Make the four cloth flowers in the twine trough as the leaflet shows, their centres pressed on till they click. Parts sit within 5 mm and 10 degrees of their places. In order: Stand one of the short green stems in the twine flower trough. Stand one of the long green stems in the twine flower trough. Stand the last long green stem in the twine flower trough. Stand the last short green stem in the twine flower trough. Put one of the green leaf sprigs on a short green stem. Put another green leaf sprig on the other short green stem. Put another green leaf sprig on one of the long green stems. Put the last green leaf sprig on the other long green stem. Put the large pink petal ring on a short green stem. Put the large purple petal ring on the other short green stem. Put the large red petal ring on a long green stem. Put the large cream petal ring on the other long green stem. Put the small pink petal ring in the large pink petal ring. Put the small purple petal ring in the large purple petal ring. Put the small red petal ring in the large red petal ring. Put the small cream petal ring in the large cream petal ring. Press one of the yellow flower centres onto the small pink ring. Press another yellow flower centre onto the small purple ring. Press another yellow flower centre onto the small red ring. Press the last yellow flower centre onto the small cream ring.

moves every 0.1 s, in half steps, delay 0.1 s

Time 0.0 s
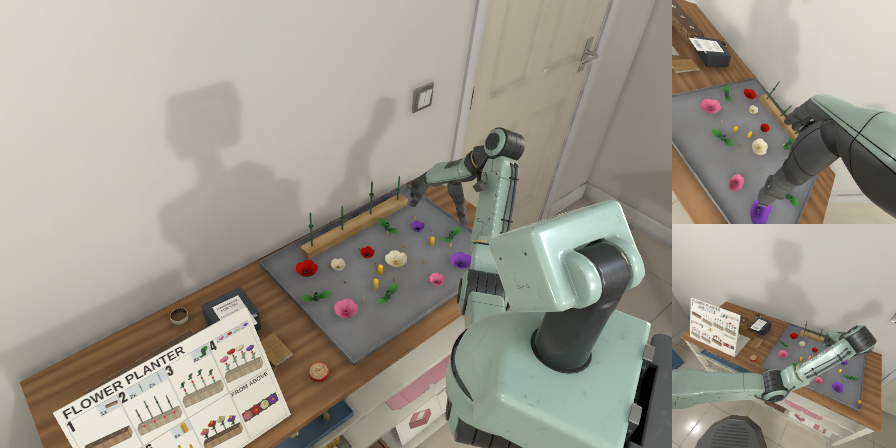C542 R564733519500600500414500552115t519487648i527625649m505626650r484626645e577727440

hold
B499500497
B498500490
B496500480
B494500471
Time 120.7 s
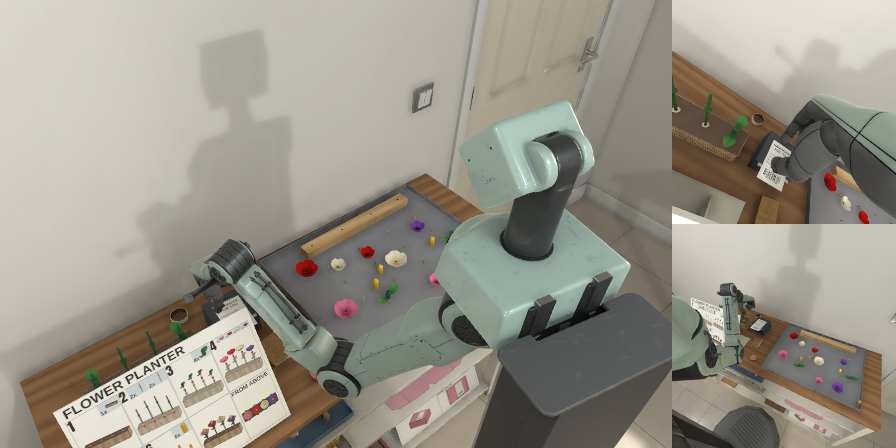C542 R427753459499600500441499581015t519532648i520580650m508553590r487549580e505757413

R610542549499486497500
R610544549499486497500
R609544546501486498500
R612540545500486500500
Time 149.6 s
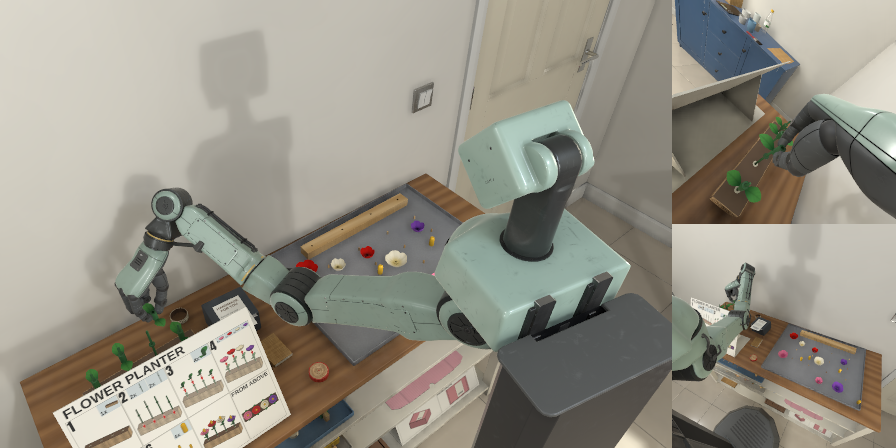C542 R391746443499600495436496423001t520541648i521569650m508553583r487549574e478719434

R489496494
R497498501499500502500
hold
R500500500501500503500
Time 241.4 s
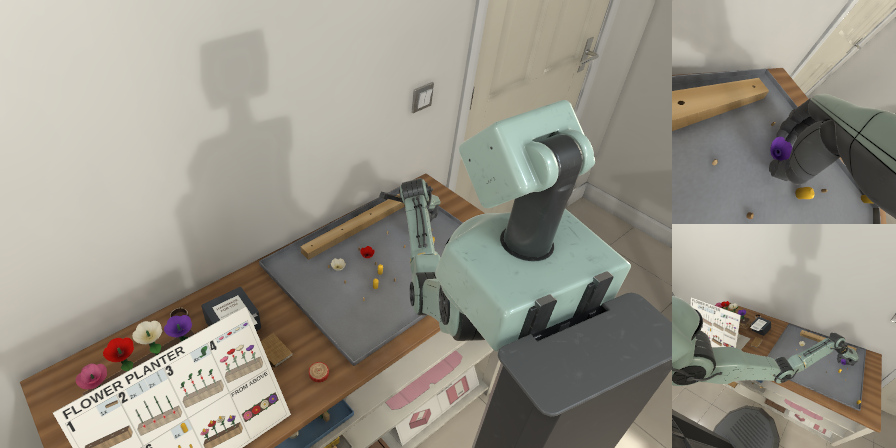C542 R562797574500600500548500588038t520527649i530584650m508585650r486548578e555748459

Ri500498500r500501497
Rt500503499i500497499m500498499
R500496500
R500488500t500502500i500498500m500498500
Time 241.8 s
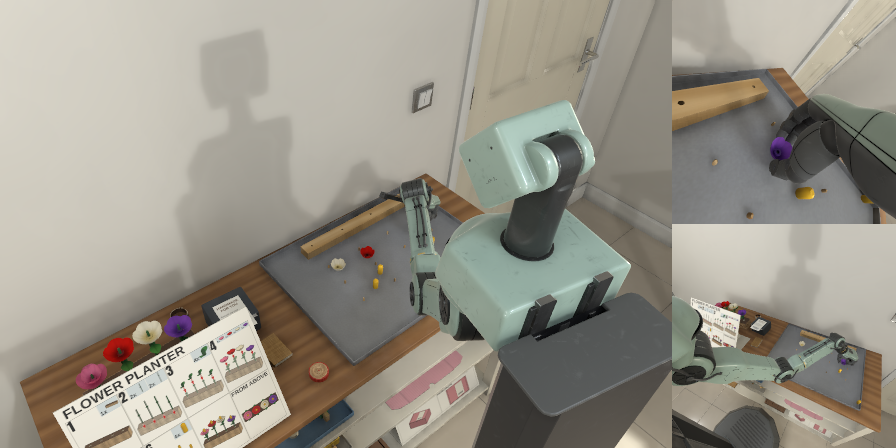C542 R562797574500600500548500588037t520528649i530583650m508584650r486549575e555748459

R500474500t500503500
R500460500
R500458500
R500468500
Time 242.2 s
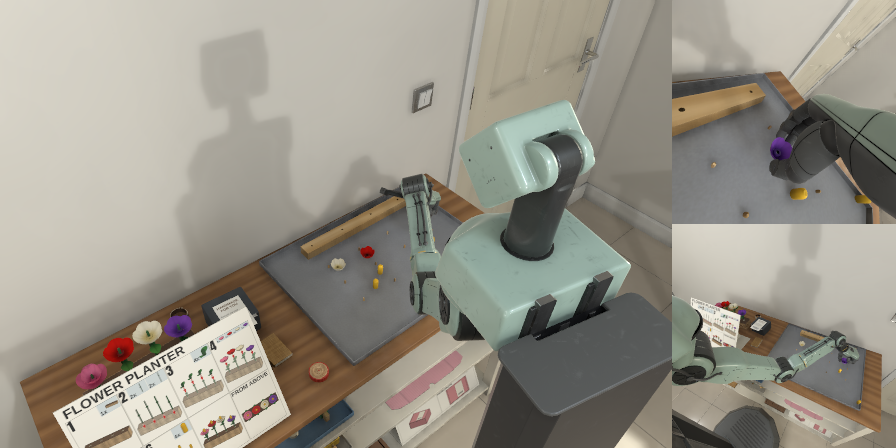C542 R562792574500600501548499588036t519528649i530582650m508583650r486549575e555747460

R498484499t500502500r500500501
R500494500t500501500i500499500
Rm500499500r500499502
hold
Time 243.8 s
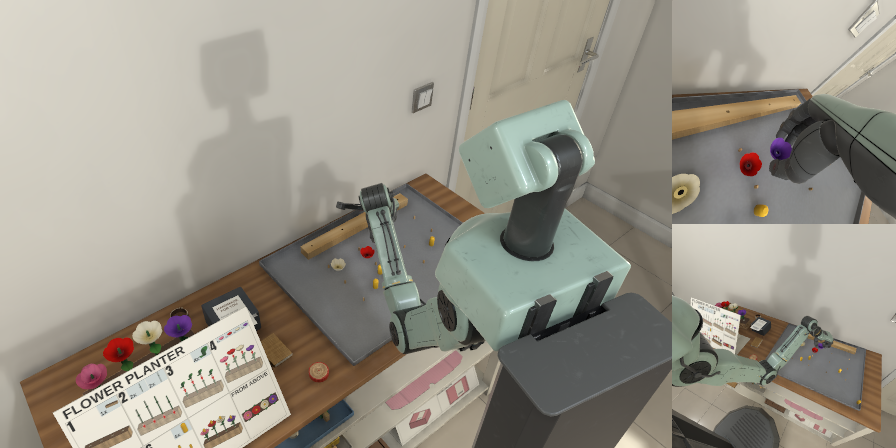C542 R522778544501600501526499597036t519527649i531582650m508583650r486549578e542760440

R398478424497472501500
R399478427497470501500
R398478424497470501500
R398478424497470501500
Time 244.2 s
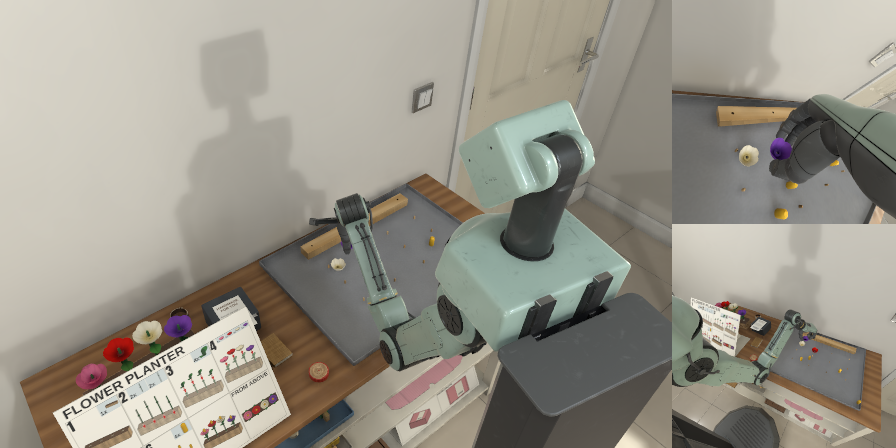C542 R500773527501600501505499600036t519527649i531582650m508583650r486549578e536763432

R398478424499470502500
R398478424499468502500
R397476426497468501500
R399476427497468501500
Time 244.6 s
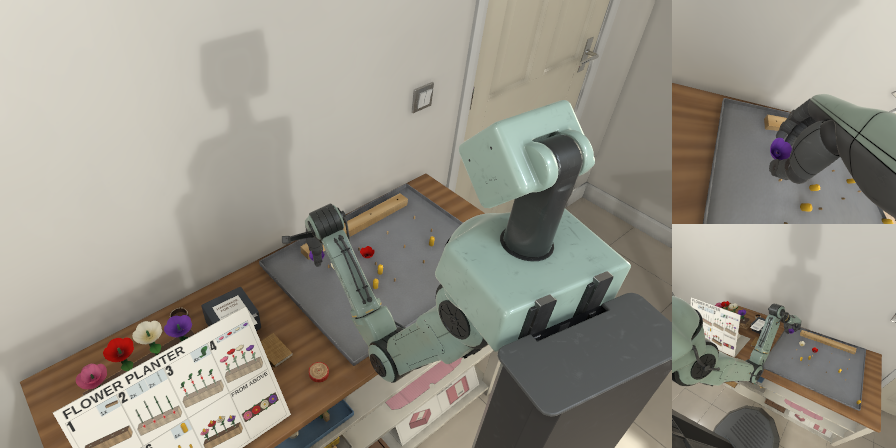C542 R478769510501600501482499598036t519527649i531582650m508583650r486549578e529764427

R397478426497470501500
R398478424497470501500
R398476424499470502500
R400476425499470502500
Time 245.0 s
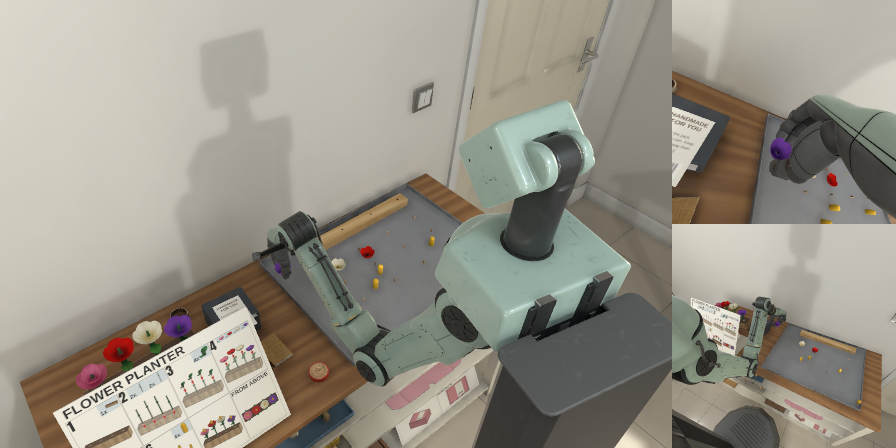C542 R459764496501600500463500593036t519527649i531582650m508583650r486549578e523762425

R400478425497472501500
R400476425497474501500
R400476425499476502500
R400478425499478502500
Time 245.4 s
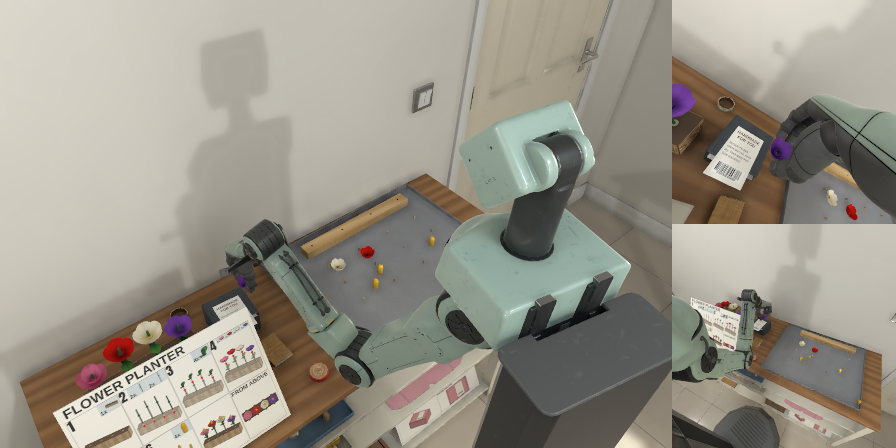C542 R434759477501600500443501582036t519527649i531582650m508583650r486549578e509757421

R400478425499478502500
R401476428499482502500
R404476429499484502500
R416480436499488502500
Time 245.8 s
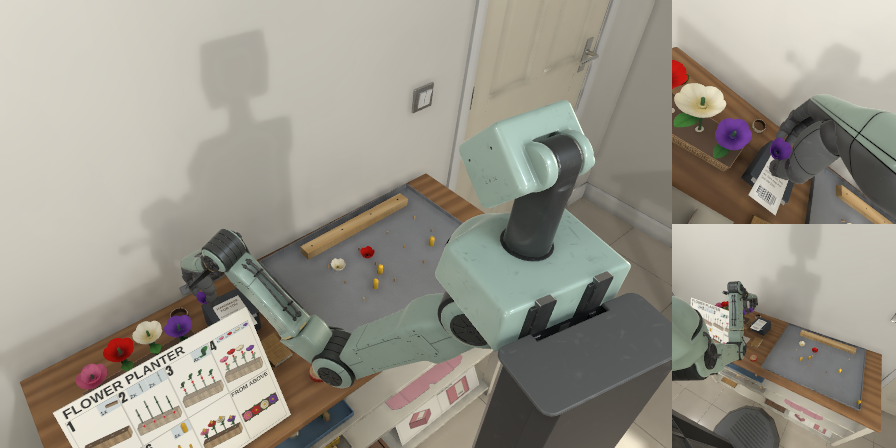C542 R412754461501600500432501573036t519527649i531582650m508583650r486549578e497750416

R433486447499492502500
R455490466501494503500
R474492481
R489496492
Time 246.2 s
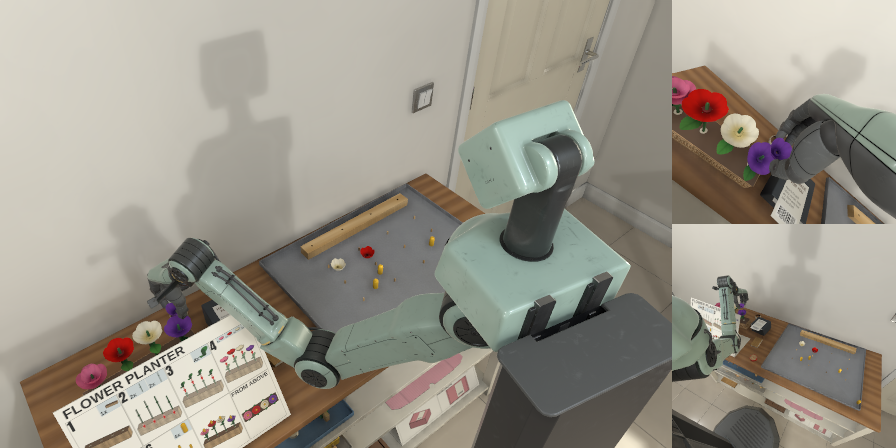C542 R401751453501600500428500570036t519527649i531582650m508583650r486549578e491746413

hold
hold
hold
hold
R502508501
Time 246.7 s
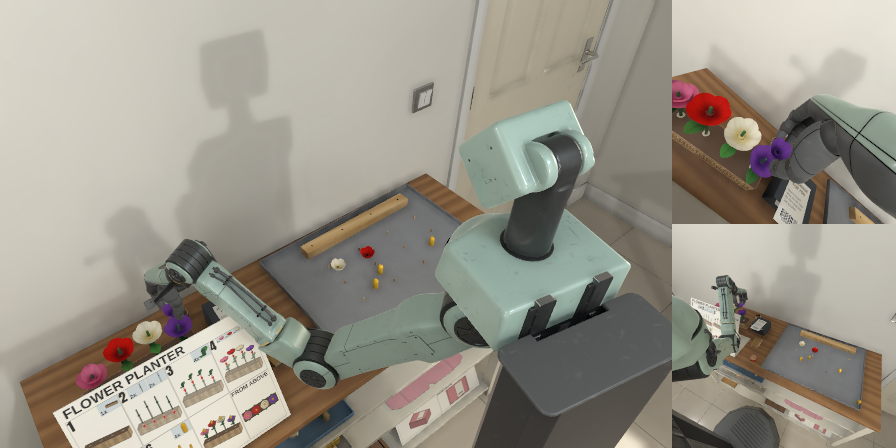C542 R401751452500600500428500570036t519527649i531582650m508583650r486549578e490746413

R500518500
R501528498
R502534496
R503532499
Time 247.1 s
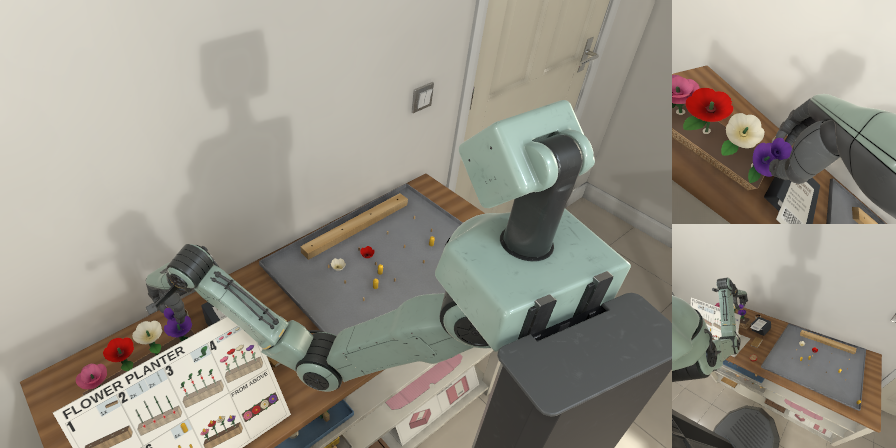C542 R401757452500600500428500570036t519527649i531582650m508583650r486549578e493748412

R500524500
R502518501
R501512503
R500508504
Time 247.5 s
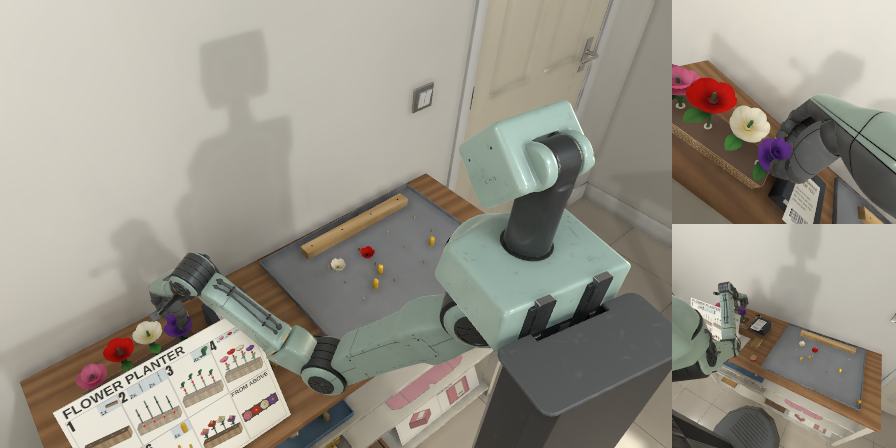C542 R401761452500600500428500570036t519527649i531582650m508583650r486549578e494750411

R500508504
R498508504
R499506502
hold
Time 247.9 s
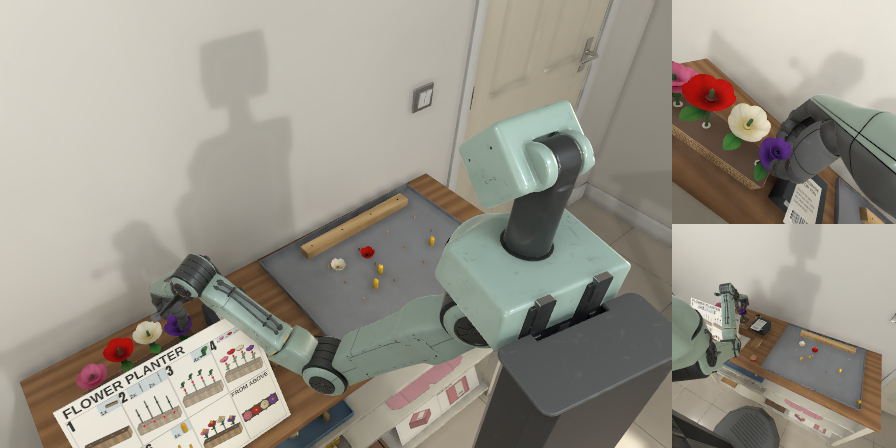C542 R401763453500600500428500570036t519527649i531582650m508583650r486549578e495750412

R500502500
hold
hold
R500502500
R500504500
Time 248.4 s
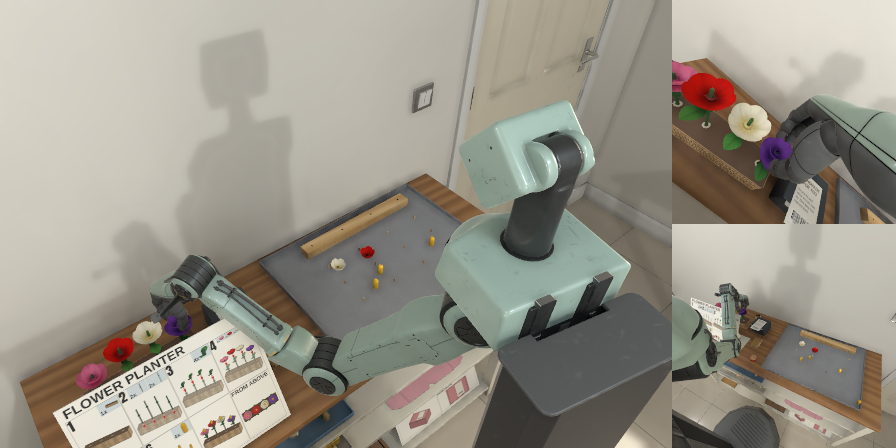C542 R401763453500600500428500570036t519527649i531582650m508583650r486549578e495750412

R501506498
R501506498
hold
R500502500
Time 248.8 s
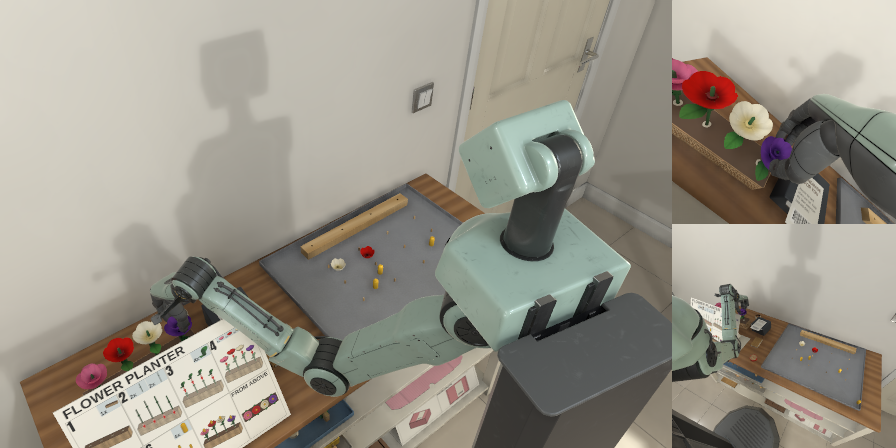C542 R401764453500600500428500570036t519527649i531582650m508583650r486549578e495751411

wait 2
Rt500501500
Rt500501500
Rt500499500i500501500m500501500
hold
Rt500498500i500502500m500502500
hold
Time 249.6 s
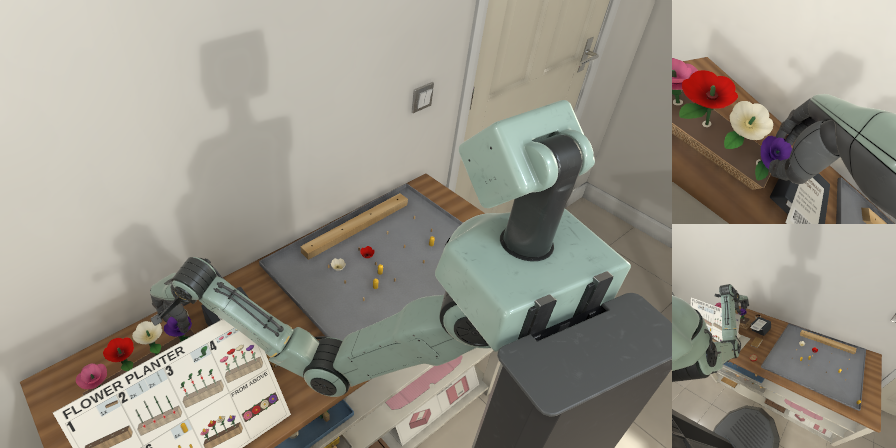C542 R401764453500600500428500570038t519526649i531583650m508584650r486549578e495751411

Rt500497500i500504500m500504500
Rt500494500i500507500m500507500r500500501
Rt500494500i500508500m500507500
Rt500497500
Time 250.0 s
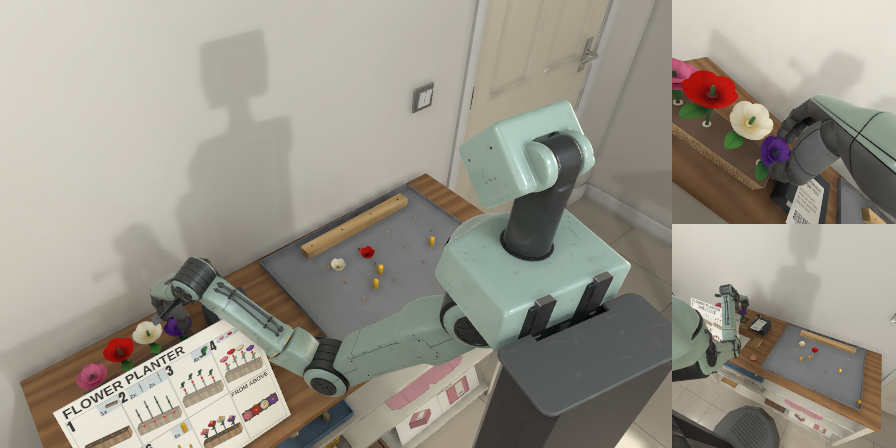C542 R401764453500600500428500570048t519522649i531589650m508589650r486548579e495751411

Ri500502500
hold
hold
hold
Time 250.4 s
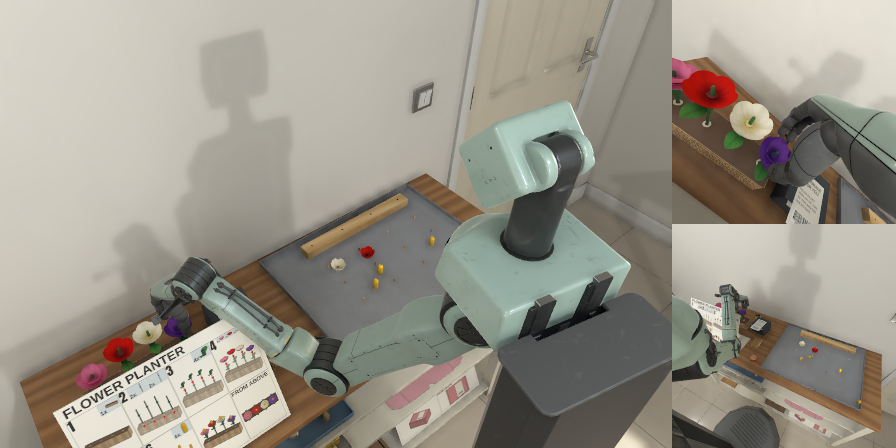C542 R401764453500600500428500570053t519520649i531592650m508592650r486549579e495751411

R500488500
R504478502t500498500i500502500m500502500
R518474517
R537474536500504500500
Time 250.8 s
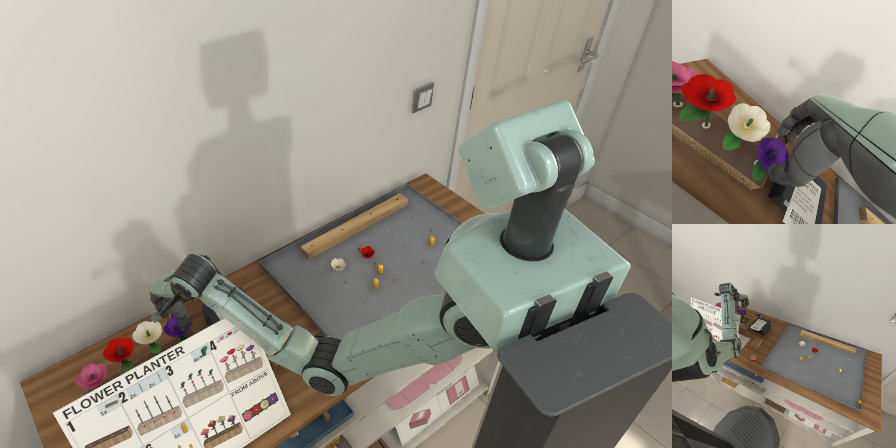C542 R402761454500600500428500570056t519519649i531594650m508594650r486549579e495750412

R564482558498510499500
R583490573498514499500
R591496579500518500500
R596498580500522500500
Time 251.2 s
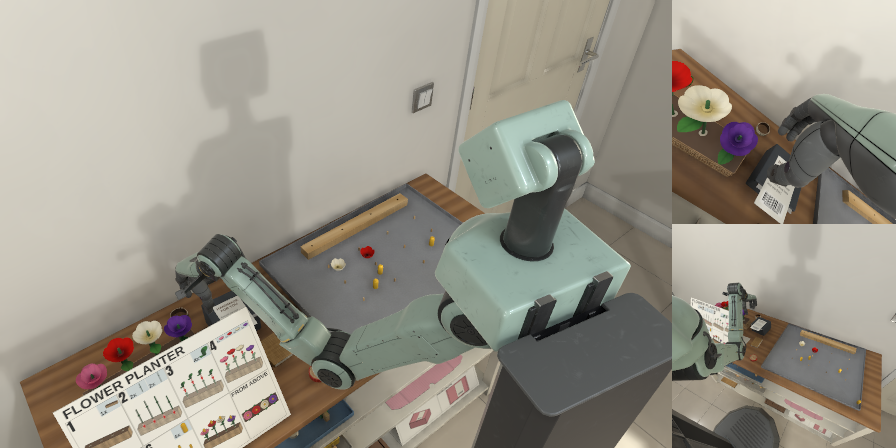C542 R416758466500600500434500575057t519518649i531594650m508594650r486549579e500753417

R597502578501526498500
R598502576501528498500
R602506572499530497500
R604512568499532497500
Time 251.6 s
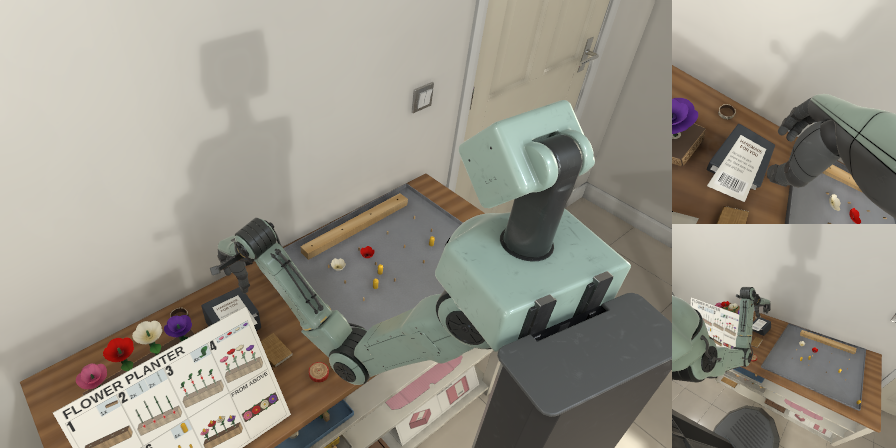C542 R437758483499600500450500587057t519518649i531594650m508594650r486549579e509757422

R605516566501532498500
R605520562501534498500
R607524558501534498500
R605528557501534498500
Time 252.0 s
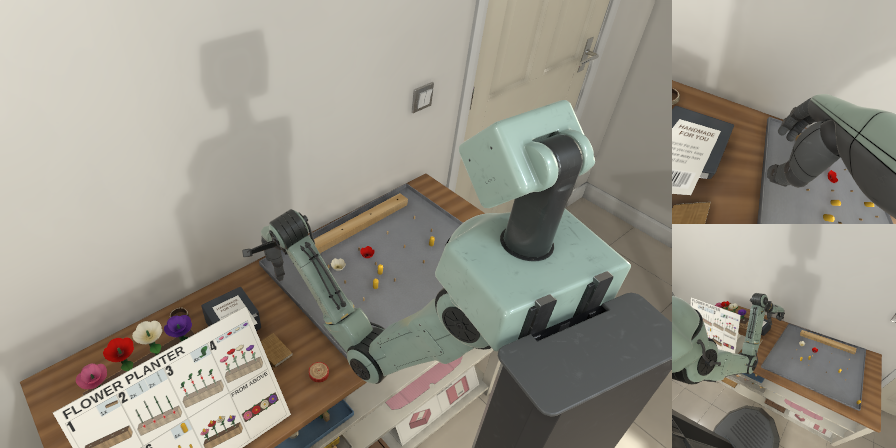C542 R461762497499600499473500596057t519518649i531594650m508594650r486549579e519761425

R604530559501534498500
R604534559501534498500
R601536562501532498500
R598536567501530498500
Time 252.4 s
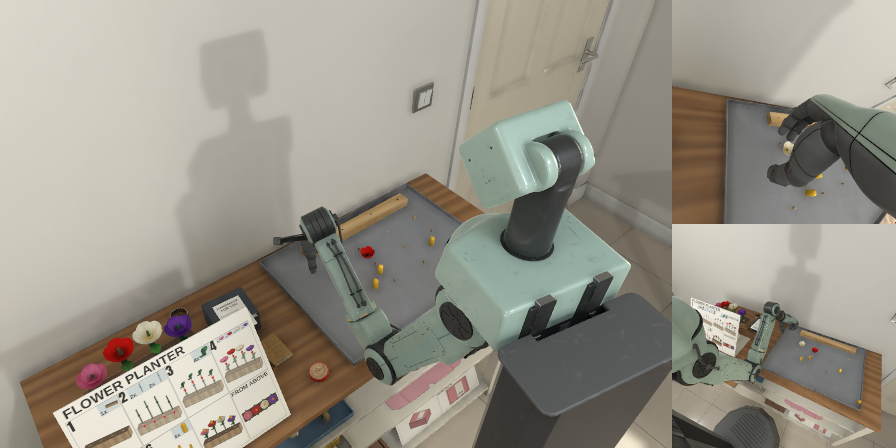C542 R486770512499600499501501600057t519518649i531594650m508594650r486549579e531764427

R595534572500528500500
R591534575501524498500
R589532576501522498500
R585530574503520499500
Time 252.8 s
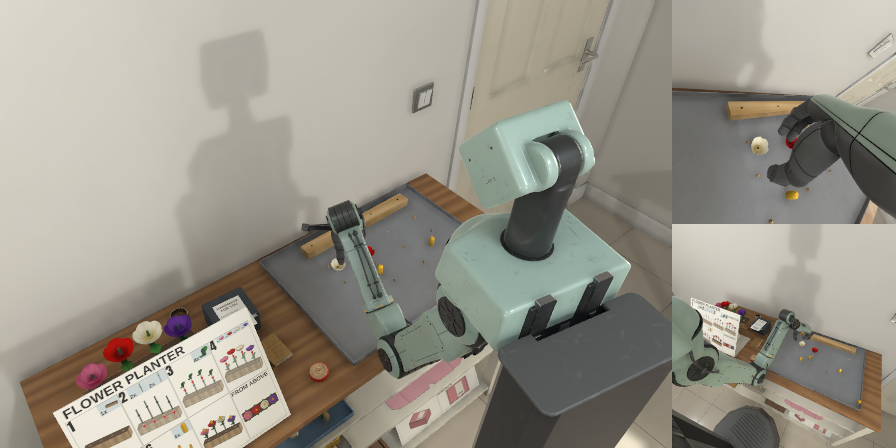C542 R507777528499600499520502598057t519518649i531594650m508594650r486549579e538764432

R575524566503514499500
R563520552503510499500
R543512535503506499500
R523506520
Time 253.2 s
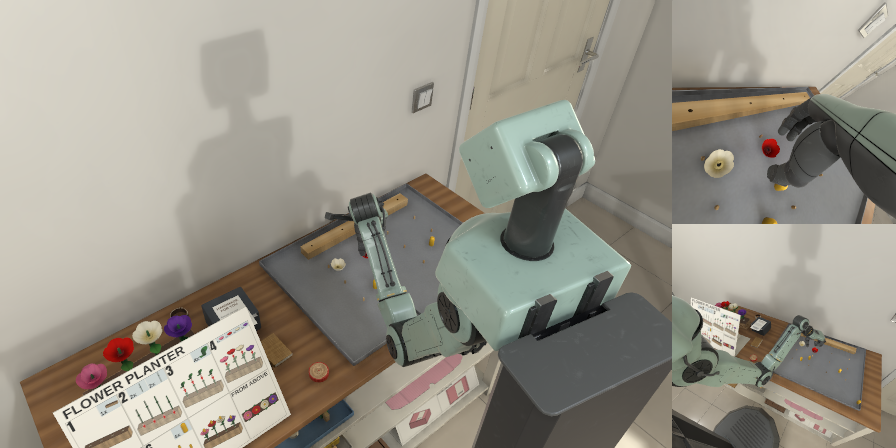C542 R521782540499600499528501596057t519518649i531594650m508594650r486549579e542762437

R509502509
hold
R500500500
R500500500500502500500
hold
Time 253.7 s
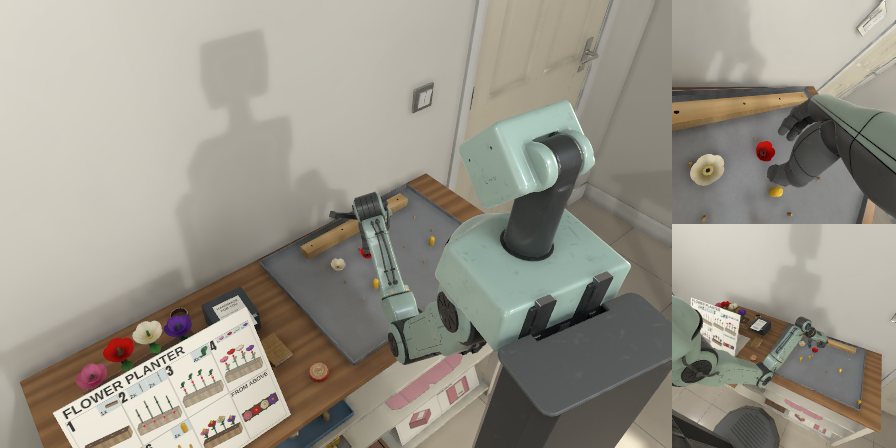C542 R522782541499600500528500596057t519518649i531594650m508594650r486549579e542762437

hold
R498510504
R496520507
R493534512501500498500
